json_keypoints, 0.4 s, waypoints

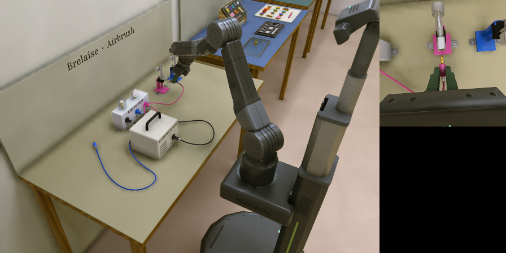R 652 -306 92, 44 1 -90, 1 -100 0, 12. Base. Camera -162 957 998, 38 -67 -63, -87 -50 1
{"arm": {"points": [599.5, -306.7, 199.4, 651.9, -290.2, 91.6, 652.3, -322.0, 91.6]}, "base": [0.0, 0.0, 0.000]}

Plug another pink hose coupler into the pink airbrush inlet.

{"arm": {"points": [609.6, -307.8, 201.0, 658.2, -297.2, 91.3, 658.5, -317.2, 91.3]}}
